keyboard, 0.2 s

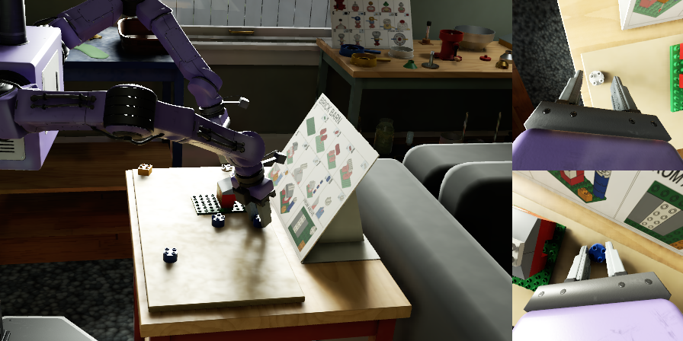R 62 799 1508, 23 94 24, 73 0 -68, 30. L -31 776 1829, 33 94 -5, -16 0 -99, 52. Base. Camera 837, 3 41 91, 100 -7 0

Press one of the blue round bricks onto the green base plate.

R> a15 r23 w6 x13
